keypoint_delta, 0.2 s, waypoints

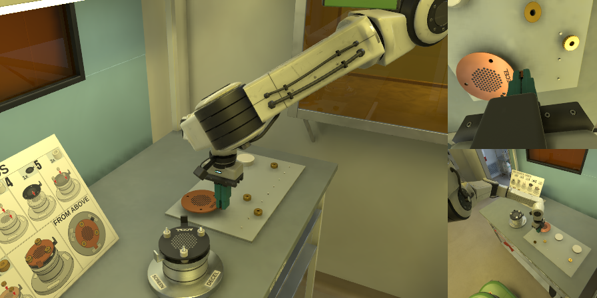R -3 644 955, 0 100 0, 89 0 -46, 6. Base. Camera 688, 0 45 89, 100 0 0

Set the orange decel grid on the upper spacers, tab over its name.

R500500500505500497495500503 B500500500
